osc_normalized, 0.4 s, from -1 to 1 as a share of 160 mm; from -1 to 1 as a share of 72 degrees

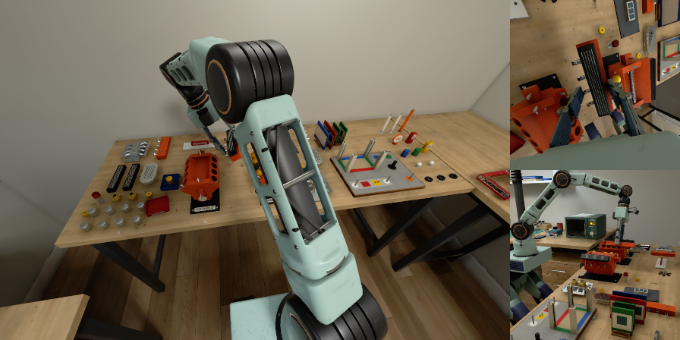R 563 128 959, -2 -41 -91, 0 -91 41, 56. Base. Camera 1 123 1392, 70 -11 -71, -15 -99 0

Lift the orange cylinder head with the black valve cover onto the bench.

[0.047, -0.011, -0.059, 0.013, -0.001, 0.005, 0.30, 0.000, 0.000, 0.000]
